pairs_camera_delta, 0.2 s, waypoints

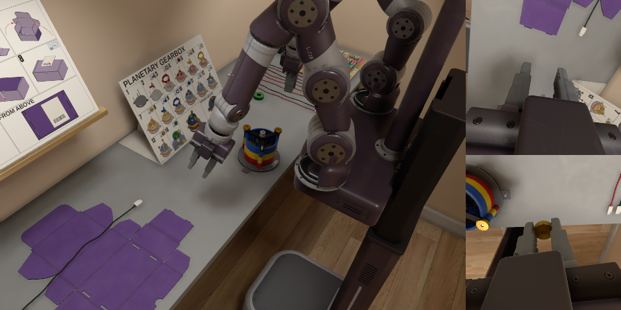R 197 -236 1396, -6 74 67, 42 -59 69, 22. L -86 33 1061, -38 66 65, -84 -54 5, 34. Base. Camera 948, 7 -74 -67

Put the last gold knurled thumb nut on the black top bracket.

R: position x=+1 y=+0 z=+1 rotation rx=-0.1 ry=+0.0 rz=+0.0 grip=-7 | L: position x=+1 y=-1 z=+0 rotation rx=-0.1 ry=+0.0 rz=+0.0 | base forward=+0 left=+0 turn_left=+0.0
